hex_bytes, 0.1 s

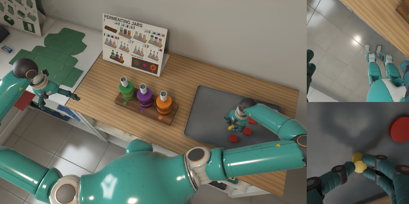R 348 1035 376, -1 100 -1, 72 0 -70, 9, tips 0 -12 143, 12 14 145, -12 14 145. L -453 747 399, 0 100 0, 98 0 19, 126, tips 0 75 145, 12 -74 147, -12 -74 147. Base. Camera 1088, -6 89 46, 100 7 0

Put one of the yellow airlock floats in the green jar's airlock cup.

7EB7CE70380C819839FFF800800800800800800800800800800800800800800800000800800800800800800800800800800800800
